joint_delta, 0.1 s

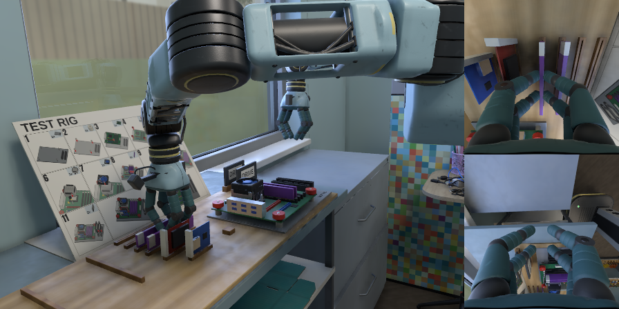R joints 99 59 -103 95 -80 80 35, 501 -279 136, 0 13 -99, -100 2 0, 17, tips 19 -17 131, 19 16 132, -19 17 131, -19 -17 131. L joints 95 50 -114 90 -87 70 38, 510 276 44, 0 0 -100, 100 0 0, 0, tips 19 8 130, 19 -8 131, -19 -8 130, -19 8 131. Torso joints 678. Base. Camera -5 783 342, 56 -80 -22, -82 -56 -5

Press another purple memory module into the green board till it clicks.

R500500500500500500500499t500501501i500500499m500500500r500500500 Lt500477486i500535474m500534475r500466475 B500500500
